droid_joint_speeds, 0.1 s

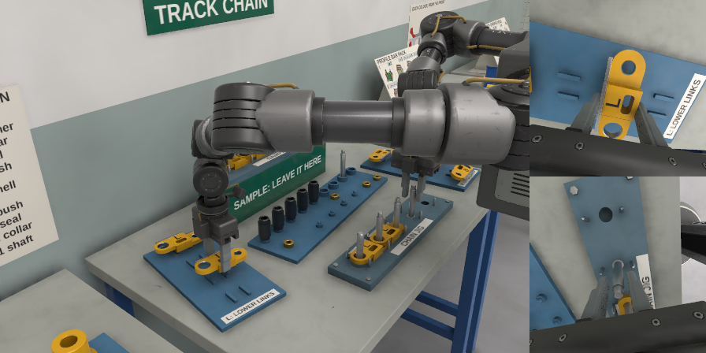R joints 95 13 -113 124 -69 -8 106, 385 -111 85, 0 0 -100, -100 -5 0, 28. L joints 94 38 -122 76 -62 9 32, 587 395 60, 1 0 -100, -99 13 -1, 50. Torso joints 805. Base. Camera -112 947 667, 64 -65 -42, -73 -68 -4

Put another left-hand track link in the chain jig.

[0.23, 0.04, 0.13, 0.11, -0.05, 0.25, 0.08, 0.75, 0.26, -0.06, 0.11, 0.92, -0.14, -0.21, 0.95, 0.64, -0.010, 0.000, 0.000, 0.00]
